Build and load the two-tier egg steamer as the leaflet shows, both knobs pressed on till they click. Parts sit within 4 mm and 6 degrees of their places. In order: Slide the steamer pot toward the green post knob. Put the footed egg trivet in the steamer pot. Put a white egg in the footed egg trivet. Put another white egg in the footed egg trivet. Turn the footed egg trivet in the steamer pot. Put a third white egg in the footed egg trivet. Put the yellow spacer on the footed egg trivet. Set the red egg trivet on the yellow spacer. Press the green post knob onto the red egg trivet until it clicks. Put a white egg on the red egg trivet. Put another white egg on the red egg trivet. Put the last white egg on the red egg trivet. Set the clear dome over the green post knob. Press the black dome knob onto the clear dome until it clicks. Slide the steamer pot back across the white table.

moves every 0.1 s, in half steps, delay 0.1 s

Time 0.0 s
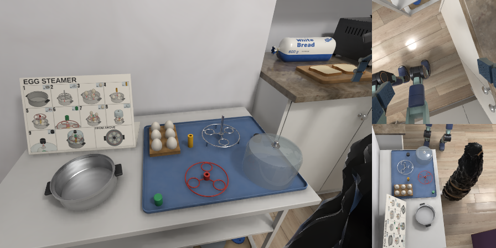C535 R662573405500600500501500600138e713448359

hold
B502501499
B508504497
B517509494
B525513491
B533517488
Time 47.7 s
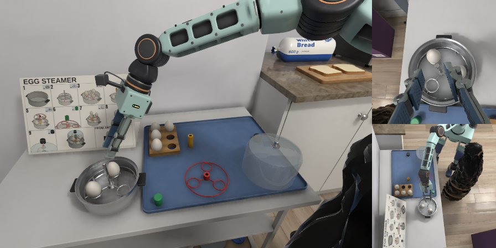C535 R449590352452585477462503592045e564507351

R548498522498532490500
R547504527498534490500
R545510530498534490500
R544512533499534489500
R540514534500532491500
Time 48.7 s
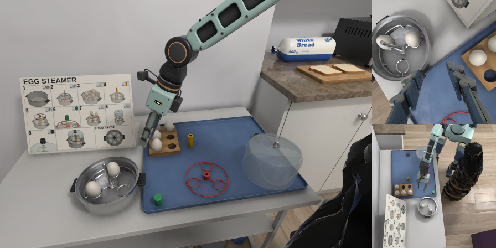C535 R472596370460592503525507597047e571485345

R519522551503534492500
R514524551503534492500
R511526552504534494500
R508530551504534494500
R507532548504530494500
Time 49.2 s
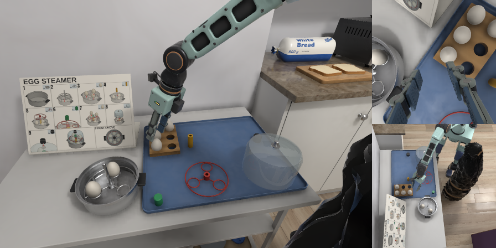C535 R476602384470594517555503584047e565489341

R502532534503522497500
R502524519502514499500
R502512508502506499500
hold
hold
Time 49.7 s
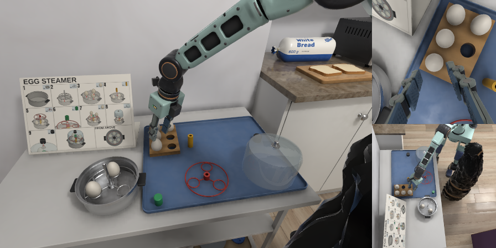C535 R477608391475594522567500575047e560496339

R494522505
R487544510
R484560514
R483558515
R485550511
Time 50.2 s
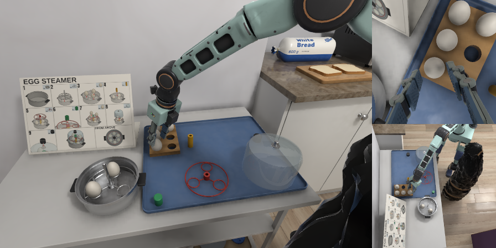C535 R474618393476594522566500575047e558504341

R489542509
R494522505
hold
hold
R500500500500500500493
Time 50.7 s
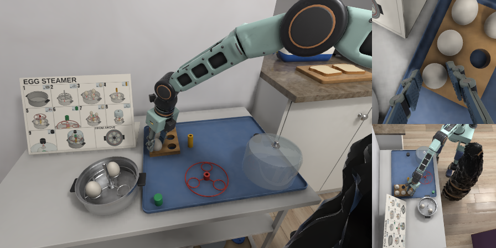C535 R472625395475594522566500575047e556514342

hold
hold
hold
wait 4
R501476497
R498450492500498500500
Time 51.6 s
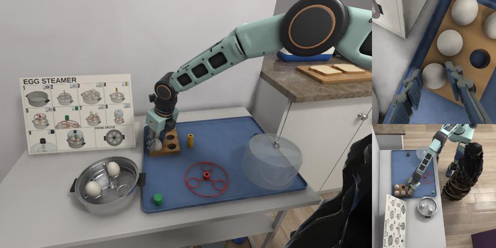C535 R472625394475594522566500575041e556512342

R493428470500494500500
R491428447499490498500
R484436426501488497500
R480456414501486497500
R472472405501482497500
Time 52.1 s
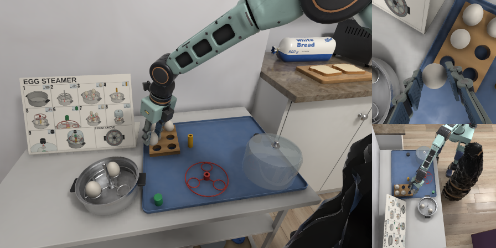C535 R470609384474594521561499579041e557499337

R467482405501482497500
R463490405500482496500
R458494405500482496500e482508466
R456500410501484497500
R455506417499484498500
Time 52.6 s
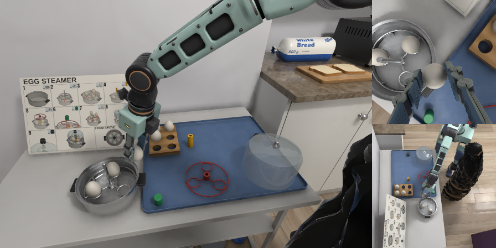C535 R461604358474595517547497588041e553495325

R461516434499486498500
R475522461499492498500
R489516481
hold
hold
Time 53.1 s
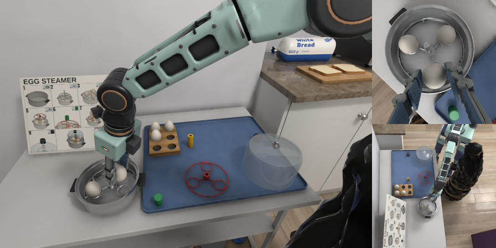C535 R452608344474596515539496592041e548502319

hold
hold
R500522500
R500546500
R500560500
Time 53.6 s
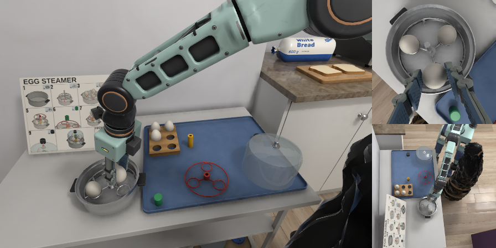C535 R452609344474595515539496592041e548503319

R498560501
R500548500
R500528500
R500510500501500502500
hold
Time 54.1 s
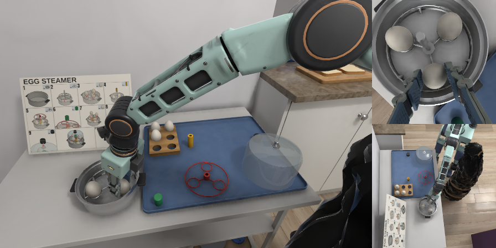C535 R452622344474595515539496592041e546512319

hold
R502504499500500500507
hold
hold
hold
